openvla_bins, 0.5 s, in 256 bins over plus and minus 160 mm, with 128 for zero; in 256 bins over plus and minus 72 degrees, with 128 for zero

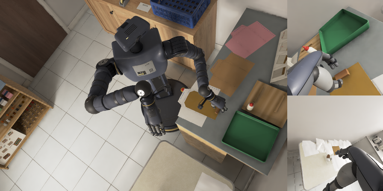R 81 128 1152, 25 35 90, 19 89 -40, 96, tips 15 -12 123, 21 106 124, 4 106 125, -13 107 122, -28 104 102. L 510 91 1607, 25 35 90, -84 -37 38, 36, tips 15 -21 124, 24 -72 126, 7 -73 125, -10 -41 66, -22 -40 59. Base. Camera 2454, -25 -35 -90

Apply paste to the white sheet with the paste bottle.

128 128 128 128 128 128 255 128 128 128 128 128 128 128 128 128 128 128 128 128 128 128 124 118 88 126 133 129 181 128 140 128 128 115 128 128 115 128 128 128 128 128 128 128 128 128 128
